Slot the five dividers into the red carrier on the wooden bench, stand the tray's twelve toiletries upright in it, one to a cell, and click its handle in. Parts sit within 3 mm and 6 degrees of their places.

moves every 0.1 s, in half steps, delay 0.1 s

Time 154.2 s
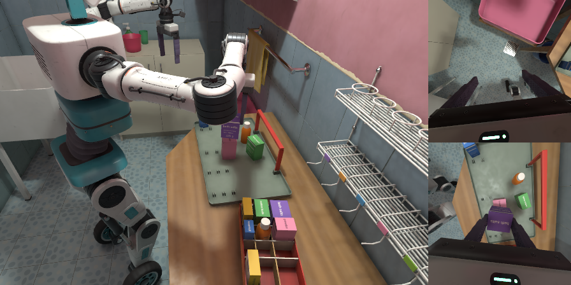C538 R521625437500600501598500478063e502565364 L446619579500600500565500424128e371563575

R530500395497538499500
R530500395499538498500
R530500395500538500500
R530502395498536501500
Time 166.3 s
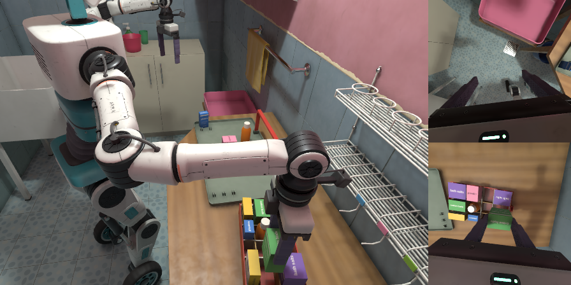C538 R539634328500600501499501400062e465576335 L446619579500600500565500424128e371563575

hold
hold
hold
R500508500
R499520498
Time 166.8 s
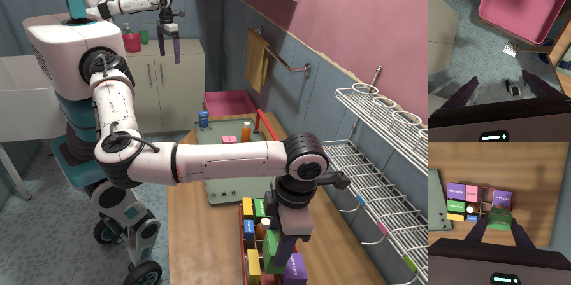C538 R539634328500600500499500400062e465576335 L446619579500600500565500424128e371563575

R499536498
R500550500
R500562500e498514501
R500568500
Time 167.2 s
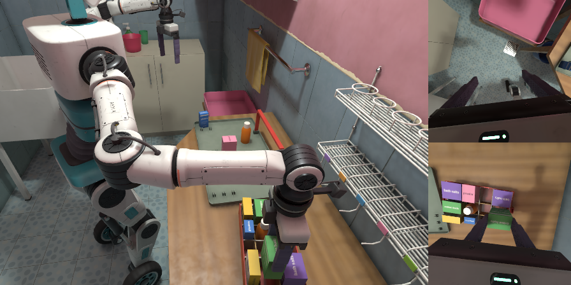C538 R539643328500600500499500400062e465577335 L446619579500600500565500424128e371563575

R502560499
R500548500
R501534502
R500522500500500500513
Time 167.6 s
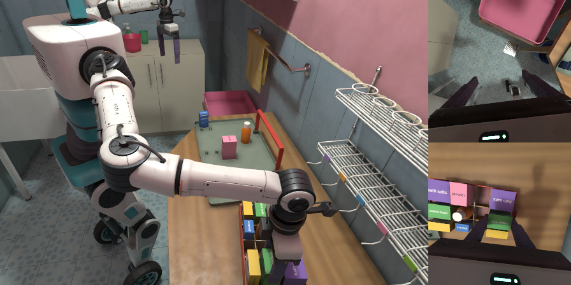C538 R539655328500600500499500400062e465579336 L446619579500600500565500424128e371563575

hold
hold
hold
hold
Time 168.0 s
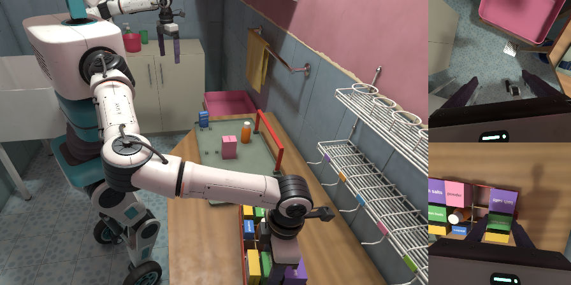C538 R539657328500600500499500400072e466579336 L446619579500600500565500424128e371563575

R500500500
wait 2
R500490500
R500476500
R497456504e492502498
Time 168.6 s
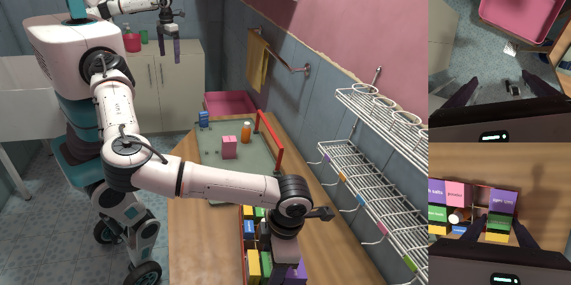C538 R540656328500600500499500400075e465578336 L446619579500600500565500424128e371563575

R494442514500500500469
R480448547500498500500
R465466580500496500500
R459484597500494500500e470506491
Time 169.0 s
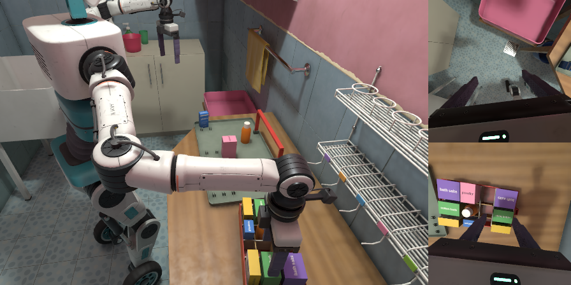C538 R537645335501600500500500400074e460578334 L446619579500600500565500424128e371563575

R457496602501494502500e477510494
R455502603502494504500e485506497
R455504603504494503500e493506499
R458506604503494501500e497502499
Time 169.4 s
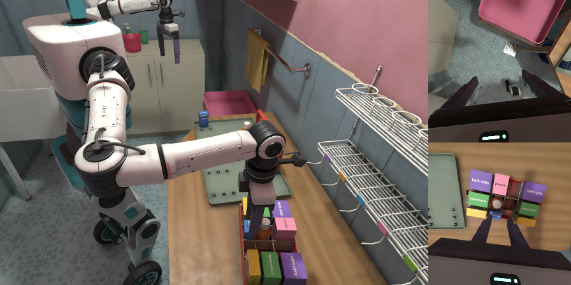C538 R527644356501600499505499400044e456579333 L446619579500600500565500424128e371563575

R459506606503494501500e511502503
R460504607501492502500e521500505
R460504607501492502500
R462506607503494501500
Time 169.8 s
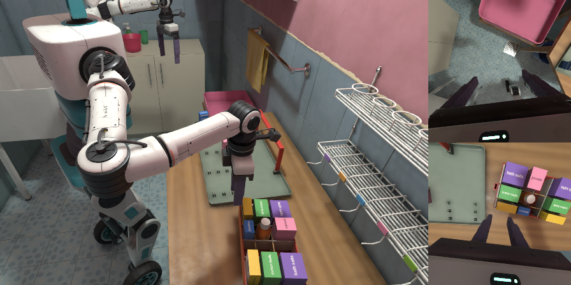C538 R519645379501600499510499400044e460579334 L446619579500600500565500424128e371563575

R463506606504494503500
R466504606503494501500e567488528
R466504606501494502500e574490533
R467504608501494502500
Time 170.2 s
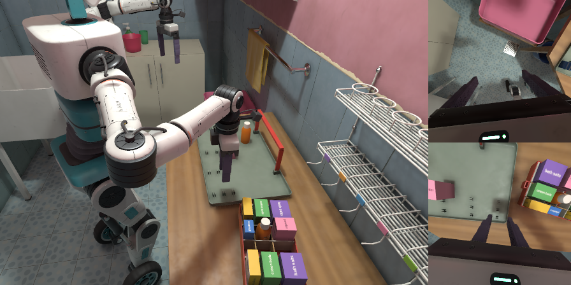C538 R511646402501600499514499401044e474576339 L446619579500600500565500424128e371563575

R470502606503494501500
R470504606503492501500
R473504607503492501500
R474504609501494502500
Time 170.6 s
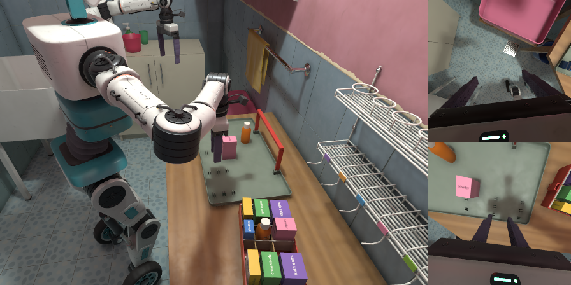C538 R505646425500600500519500402044e494570354 L446619579500600500565500424128e371563575

R477502610500494500500
R479502609502494499500e567474614
R479504609503494501500e554476614
R480504608503494501500e541482616
